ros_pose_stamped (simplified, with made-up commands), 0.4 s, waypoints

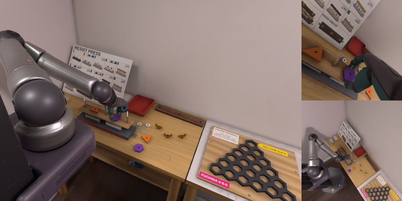R 434 25 84, 1 0 -100, 100 -1 1, 41, tips 15 18 124, 23 74 126, 6 74 125, -10 42 57, -22 41 53. Base. Camera -204 -398 700, 77 30 -56, 41 -91 8
pose: {position: {x: 0.4336, y: 0.0247, z: 0.0845}, orientation: {x: 0.710, y: 0.704, z: 0.001, w: 0.004}}
gripper: {position: 0.0412}
thumb: {thumb_x: 0.0154, thumb_y: 0.0182, thumb_z: 0.1243}
index: {index_x: 0.0235, index_y: 0.0743, index_z: 0.1255}
middle: {middle_x: 0.0063, middle_y: 0.0744, middle_z: 0.1253}
ring: {ring_x: -0.0104, ring_y: 0.0425, ring_z: 0.0572}
little: {little_x: -0.0219, little_y: 0.0414, little_z: 0.0525}
base: {forward: 0.0000, left: 0.0000, turn_left: 0.000}

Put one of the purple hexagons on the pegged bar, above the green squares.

pose: {position: {x: 0.4336, y: 0.0247, z: 0.1245}, orientation: {x: 0.710, y: 0.704, z: 0.001, w: 0.004}}
gripper: {position: 0.0789}
thumb: {thumb_x: 0.0154, thumb_y: -0.0011, thumb_z: 0.1242}
index: {index_x: 0.0235, index_y: 0.0949, index_z: 0.1255}
middle: {middle_x: 0.0063, middle_y: 0.0951, middle_z: 0.1252}
ring: {ring_x: -0.0104, ring_y: 0.0425, ring_z: 0.0612}
little: {little_x: -0.0219, little_y: 0.0404, little_z: 0.0565}
base: {forward: 0.0003, left: -0.0002, turn_left: 0.001}
